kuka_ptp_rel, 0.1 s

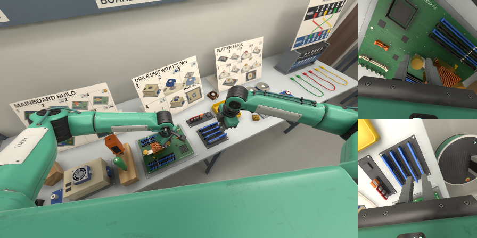R joints 57 58 -76 120 68 -86 -32, 467 -270 1001, 1 0 -100, -100 -5 -1, 18. L joints 66 20 -101 101 -116 76 129, 465 7 898, 0 0 -100, -68 74 0, 33. Torso joints 799. Base. Camera 128 -11 1581, 58 -7 -81, -13 -99 0

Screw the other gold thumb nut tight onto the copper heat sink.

L: PTP_REL {A1 -1.29, A2 0.21, A3 1.66, A4 -0.22, A5 -0.32, A6 1.15, A7 8.36}
